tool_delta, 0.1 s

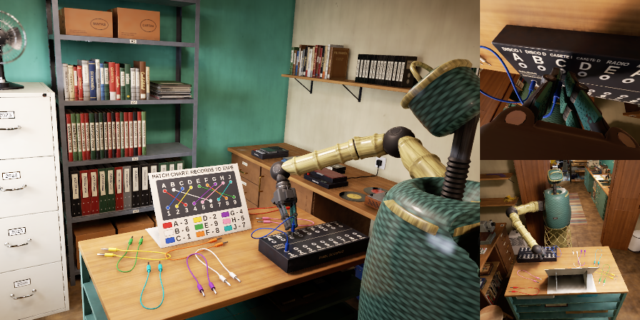R 237 651 1464, 18 76 -63, 96 0 28, 12. Camera 1575, 1 26 97, 100 -5 0

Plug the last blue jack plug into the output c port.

R503500503500503500488
